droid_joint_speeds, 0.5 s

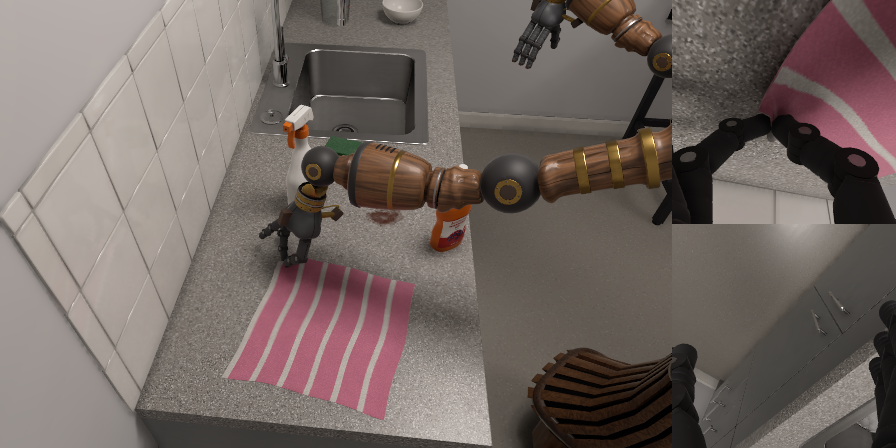R joints 53 0 61 0 -114 -90, 700 -236 166, 0 0 -100, 0 100 0, 126, tips 0 -75 145, 23 74 147, 0 74 147, -23 74 147. L joints 50 33 29 0 -73 -36, 615 696 32, 2 39 -92, -98 18 6, 0, tips 0 0 143, 23 -93 137, 0 -16 144, -23 -91 139. Torso joints 877. Camera 8 1060 878, 54 -44 -72, -63 -78 0

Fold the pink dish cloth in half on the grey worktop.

[0.01, 0.00, -0.02, 0.00, 0.01, 0.00, 0.00, 0.000, 0.000, 0.000, 0.000, 0.000, 0.000, 0.000, 0.000, 0.000, 0.000, 0.000, 0.000, -0.19, 0.14, 0.53, 0.24, -0.45, 0.66, 1.00, 0.000, 0.012, 0.011, 0.000, 0.015, 0.010, 0.000, -0.021, 0.013, 0.000, 0.005, 0.003, 0.000]
